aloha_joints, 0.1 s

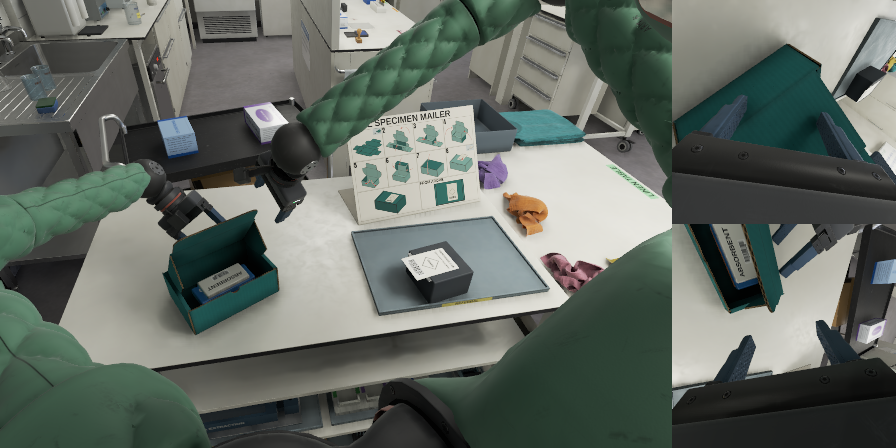R joints 114 17 -126 112 62 -51 3, 768 72 253, 53 14 -84, 81 23 55, 80. L joints 82 37 -103 70 133 -77 1, 857 199 108, -41 -54 -74, -20 -74 65, 92. Torso joints 820. Base. Camera 43 235 774, 72 -31 -62, -39 -92 2
[1.432, 0.650, -1.805, 1.230, 2.322, -1.351, 0.011, 0.84, 1.993, 0.299, -2.202, 1.956, 1.077, -0.886, 0.061, 0.73, 0.820, 0.000, 0.000, 0.000]

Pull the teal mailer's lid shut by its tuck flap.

[1.430, 0.654, -1.803, 1.231, 2.325, -1.343, 0.021, 0.84, 1.986, 0.278, -2.193, 1.948, 1.081, -0.896, 0.071, 0.68, 0.820, 0.000, 0.000, 0.000]
